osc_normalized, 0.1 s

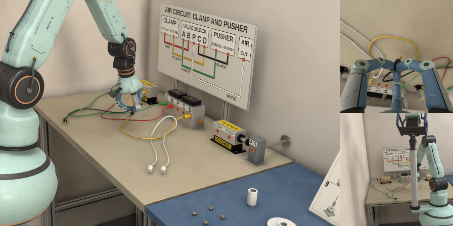R 429 129 91, 23 6 -97, 11 99 9, 9, tips 0 -15 133, 7 4 130, -12 8 133. Base. Camera -372 -1275 671, 53 78 -34, 83 -55 4

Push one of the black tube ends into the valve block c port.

[0.011, -0.003, -0.002, 0.023, -0.013, -0.051, 1.00, 0.000, 0.000, 0.000, 0.000, 0.000, 0.000, 0.000, 0.000, 0.000, 0.000, 0.000, 0.000]
